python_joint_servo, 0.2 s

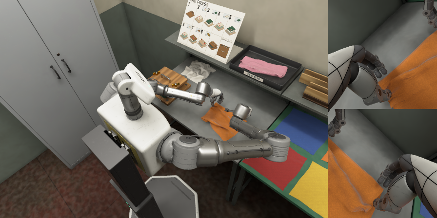R joints 61 47 -94 98 24 -47 85, 675 -150 834, -1 0 -100, 98 20 -1, 36, tips 14 24 134, 25 77 135, 7 76 135, -11 43 71. L joints 44 28 -64 91 20 -66 63, 680 55 833, -1 0 -100, -98 18 1, 36, tips 14 -25 134, 25 -77 135, 7 -77 135, -11 -44 71. Torso joints 793. Base. Camera -182 -551 2050, 37 53 -76, 71 -69 -14
right.servo_j([1.068, 0.825, -1.638, 1.704, 0.427, -0.828, 1.489])
right.gripper.move(0.036)
right.move_thumb(0.014, 0.024, 0.134)
right.move_index(0.025, 0.077, 0.135)
right.move_middle(0.007, 0.076, 0.135)
right.move_ring(-0.011, 0.043, 0.071)
left.servo_j([0.776, 0.492, -1.119, 1.590, 0.344, -1.154, 1.095])
left.gripper.move(0.036)
left.move_thumb(0.014, -0.025, 0.134)
left.move_index(0.025, -0.077, 0.135)
left.move_middle(0.007, -0.077, 0.135)
left.move_ring(-0.011, -0.044, 0.071)
torso.move(0.793)
base.move(0.000, 0.000, 0.000)

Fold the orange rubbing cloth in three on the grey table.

right.servo_j([1.077, 0.802, -1.634, 1.662, 0.442, -0.823, 1.479])
left.servo_j([0.785, 0.480, -1.116, 1.566, 0.349, -1.151, 1.094])
left.move_thumb(0.014, -0.024, 0.134)
